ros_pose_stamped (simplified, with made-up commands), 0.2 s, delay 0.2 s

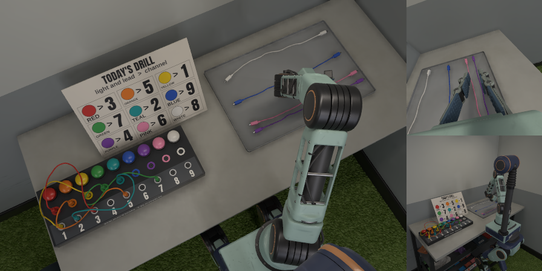R 412 -447 113, -3 -81 -59, -100 4 0, 26. Base. Camera 88 214 1178, 31 -15 -94, -45 -89 -1
pose: {position: {x: 0.4118, y: -0.4472, z: 0.1129}, orientation: {x: 0.618, y: -0.641, z: 0.316, w: 0.327}}
gripper: {position: 0.0259}
base: {forward: 0.0000, left: 0.0000, turn_left: 0.000}

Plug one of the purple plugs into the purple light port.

pose: {position: {x: 0.4067, y: -0.5318, z: 0.0819}, orientation: {x: 0.611, y: -0.619, z: 0.350, w: 0.347}}
